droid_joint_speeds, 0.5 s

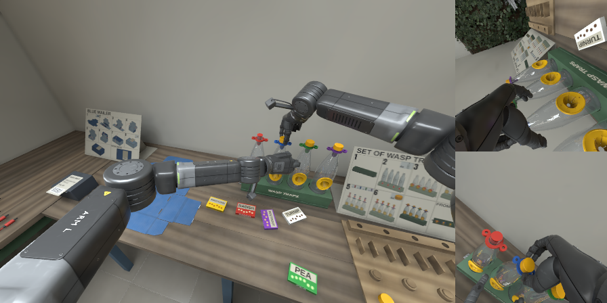R joints 106 36 -101 76 73 -68 54, 634 -230 306, 0 0 -100, 99 -16 0, 31, tips 15 24 124, 24 71 125, 6 70 125, -10 42 56, -22 41 51. L joints 81 3 -95 77 19 -22 -9, 579 -209 235, 90 -24 -37, 26 97 0, 86, tips 15 4 125, 23 -97 126, 6 -97 125, -10 -40 66, -22 -39 60. Torso joints 359. Base. Head 0 36. Camera 84 -2 647, 80 0 -59, 0 -100 0

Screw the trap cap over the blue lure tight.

[0.00, 0.00, 0.00, 0.00, 0.00, 0.00, 0.00, 0.53, 0.000, -0.007, 0.000, -0.002, 0.006, 0.000, 0.000, 0.006, 0.000, 0.001, -0.003, 0.018, -0.001, -0.003, 0.016, 0.00, 0.00, 0.00, 0.00, 0.00, 0.00, 0.00, 0.11, 0.000, 0.000, 0.000, 0.000, 0.000, 0.000, 0.000, 0.000, 0.000, 0.000, 0.000, 0.000, 0.000, 0.000, 0.000, 0.000, 0.000, 0.000, 0.000, 0.00, 0.00]
